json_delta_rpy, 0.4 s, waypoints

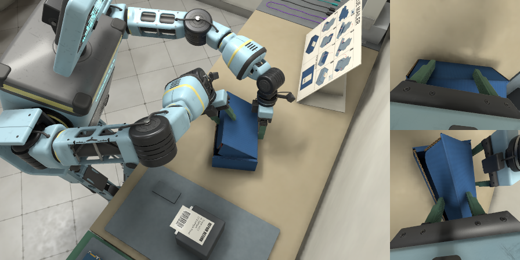R 518 60 135, 51 3 -86, 86 4 51, 52. L 649 99 61, 1 -21 -98, 5 -98 21, 90. Base. Camera 551 -598 1072, -11 53 -84, 98 18 -2

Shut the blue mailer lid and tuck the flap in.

{"right": {"position": {"x": 1.5, "y": 0.8, "z": -29.3}, "rotation": {"roll": -0.4, "pitch": 7.2, "yaw": 0.1}}, "left": {"position": {"x": -0.4, "y": -0.1, "z": -0.8}, "rotation": {"roll": 0.1, "pitch": 0.1, "yaw": -0.3}}, "base": {"forward": 0.0, "left": 0.1, "turn_left": 0.0}}
